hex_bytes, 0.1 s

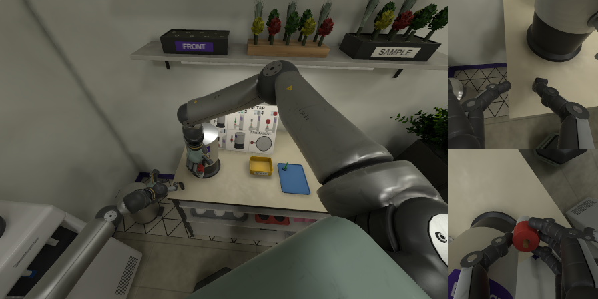R -115 610 452, 0 100 0, -66 0 -75, 32, tips 0 -22 144, 23 16 145, 0 28 147, -23 15 146. L -270 689 416, 21 65 73, 97 -1 -26, 36, tips 0 27 145, 23 -103 129, 0 -26 146, -23 -102 129. Base. Head -25 47. Camera 783, 0 73 68, 100 0 0

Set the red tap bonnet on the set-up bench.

7FD8047F28018007C1DCB800800800800800800800800800800800800800800800800800800B61800800800800800800800800800800800800800800800800800
